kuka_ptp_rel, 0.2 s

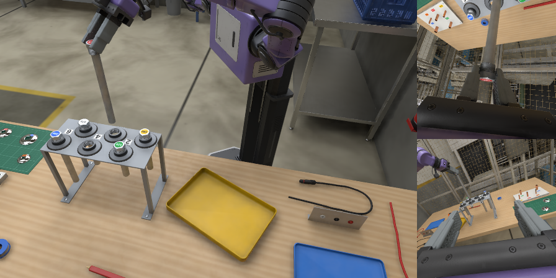R joints 153 112 54 113 125 70 -60, 453 -348 441, 54 84 -7, 82 -55 -18, 94. L joints 149 43 56 94 62 92 -143, 602 278 491, 67 26 -69, -36 93 0, 26. Torso joints 722. Camera 608 949 780, -30 -67 -68, -92 38 3

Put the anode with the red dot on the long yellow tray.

R: PTP_REL {A1 -0.02, A2 0.06, A3 0.12, A4 0.19, A5 -0.08, A6 -0.05, A7 0.17}
L: PTP_REL {A1 1.15, A2 2.84, A3 0.34, A4 0.61, A5 1.69, A6 1.54, A7 0.59}
L: GRIP(0.2)
